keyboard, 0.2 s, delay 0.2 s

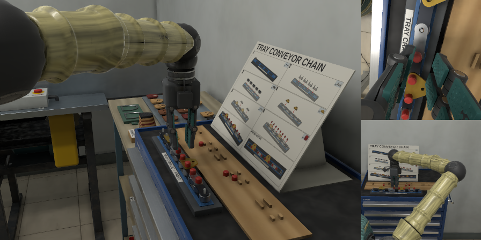R -1 359 829, 0 100 0, 98 0 20, 26. Camera 1400, 0 35 94, 100 1 0

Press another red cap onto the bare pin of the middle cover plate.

> d30 s15 e18
